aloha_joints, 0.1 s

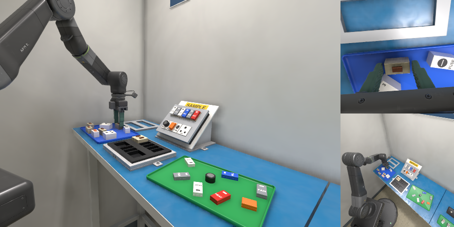R joints -7 50 73 0 57 33, 639 7 34, 0 0 -100, -44 -90 0, 52. Torso joints 453. Camera -59 -587 248, 90 40 -17, 41 -91 4
[-0.124, 0.878, 1.269, 0.002, 0.993, 0.579, 0.47, 0.453]

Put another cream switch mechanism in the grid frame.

[-0.124, 0.877, 1.270, 0.002, 0.994, 0.584, 0.11, 0.453]
